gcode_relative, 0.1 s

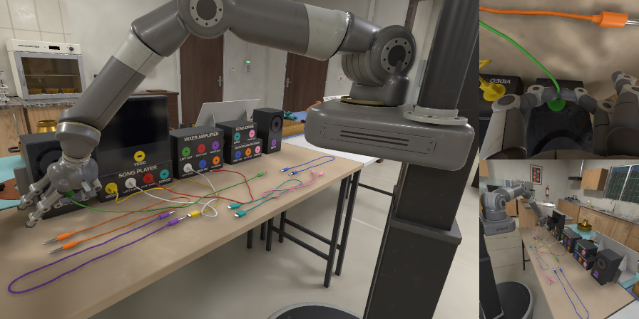R 761 361 51, 50 -5 -86, 16 99 3, 0, tips 0 -14 156, 30 103 172, 0 9 158, -30 103 172. Base. Camera -8 718 437, 47 -82 -32, -86 -51 4

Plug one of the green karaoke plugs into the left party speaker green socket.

G91 G1 X-4.5 Y0.5 Z2.3 A0.0 B0.0 C0.0 S15.7
M100 (thumb) 0.0 -2.9 0.6
M100 (middle) 0.0 4.3 1.4
M100 (ring) 0.0 3.6 -3.0
M100 (base) 0.1 0.0 -0.1
